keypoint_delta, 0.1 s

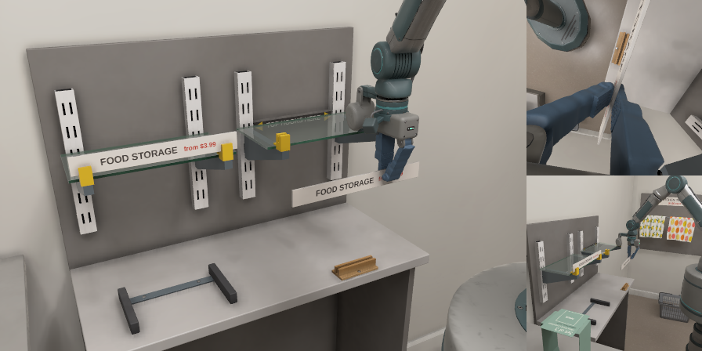R 255 387 965, 0 100 1, -44 -1 90, 3. Base. Camera 602, -1 36 93, 100 2 0

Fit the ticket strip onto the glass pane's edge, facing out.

R488445530498500504502500496 B500500500
